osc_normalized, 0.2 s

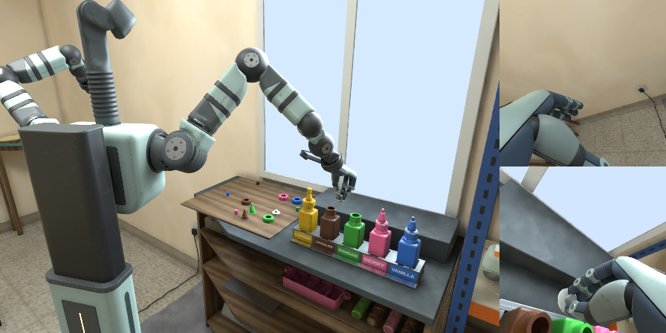R 277 -630 182, 0 0 -100, 65 -76 -1, 4, tips 12 30 105, 21 48 106, 6 46 105, -9 35 51. L 441 330 394, 0 0 -100, -99 -17 0, 81, tips 13 10 103, 18 -89 104, 3 -89 105, -11 -90 102. Base. Camera -691 -614 593, 91 26 -32, 27 -96 -2

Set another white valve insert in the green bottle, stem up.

[-0.174, -0.160, -0.007, -0.002, -0.012, 0.001, 1.00, 0.000, 0.000, 0.000, 0.000, 0.000, 0.000, 0.000, 0.000, 0.000, 0.000, 0.000, 0.000, 0.001, -0.003, 0.000, 0.000, 0.000, 0.000, -1.00, 0.000, 0.000, 0.000, 0.000, 0.000, 0.000, 0.000, 0.000, 0.000, 0.000, 0.000, 0.000, 0.000, 0.000, 0.000]
